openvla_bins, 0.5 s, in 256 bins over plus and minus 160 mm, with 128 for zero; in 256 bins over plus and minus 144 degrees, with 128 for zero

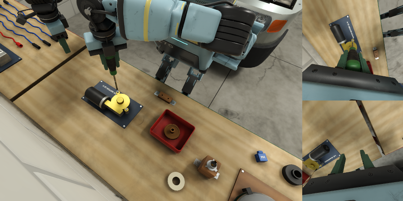R -350 -220 680, -3 53 85, -58 -70 42, 46. L -135 -123 574, -4 52 85, 94 -27 21, 29. Base. Camera 1494, 3 -53 -85

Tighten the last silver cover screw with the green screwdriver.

128 128 128 128 128 128 106 127 129 132 128 125 123 1 128 128 128
